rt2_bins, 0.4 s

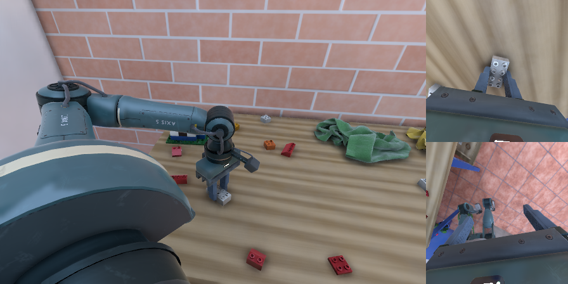R 330 -301 278, 0 0 -100, 0 -100 0, 110. L 322 376 20, 0 0 -100, -99 -14 0, 31. Base. Head 54 34. Camera 81 71 446, 49 67 -57, 81 -59 0

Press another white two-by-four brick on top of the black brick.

0 128 128 128 128 128 128 0 131 141 141 128 128 137 255 128 128 128 128 128
